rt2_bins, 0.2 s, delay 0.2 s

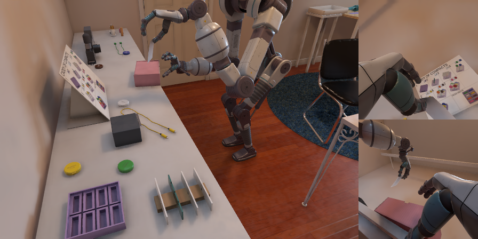R 634 -57 856, 82 57 -9, -4 22 98, 111, tips 21 -7 153, 30 124 155, 6 123 154. L 772 266 1153, 64 3 -77, -77 -3 -64, 43, tips 21 -26 153, 30 -90 154, 6 -90 154. Base. Camera 973 1411 1448, -23 -79 -56, -96 30 -2

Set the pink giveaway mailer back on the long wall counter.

0 125 133 129 99 128 129 18 128 128 128 128 128 128 128 128 128 128 128 128 128 128 128 164 128 128 128 128 128 128 128 128 128 128 128 128
